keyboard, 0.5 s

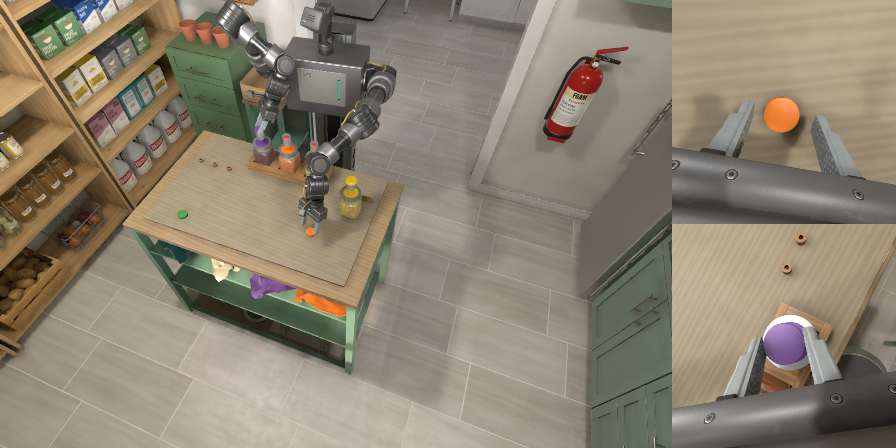R -331 1114 1327, -46 87 -14, -28 0 96, 40. L -115 1287 937, -17 97 -19, -73 0 68, 60. Base. Camera 1341, -1 80 59, 100 1 0

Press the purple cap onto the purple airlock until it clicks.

R> f1 x10 L> d1 f11
